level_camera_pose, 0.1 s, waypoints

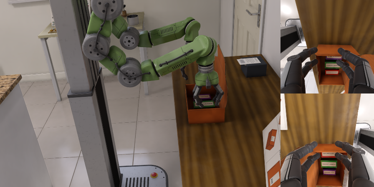R 214 708 1145, 6 100 1, -100 6 6, 46, tips 19 -33 147, 18 29 147, -18 29 147, -18 -28 147. L 195 737 1455, -1 98 -21, 100 -1 -6, 53, tips 19 35 147, 18 -34 147, -18 -34 147, -18 34 147. Base. Camera 849, -5 49 87, 99 11 0
R554677536506600501400506506046t500500500i500500500m500500500r500500500 L549684614499598479600499494053t500500500i500500500m500500500r500500500 B500500500

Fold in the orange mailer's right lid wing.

R559673525509600500401509506013t500512497i500484495m500483495r500516496 L549687613499598480600500494048t500497500i500501500m500501500r500499500
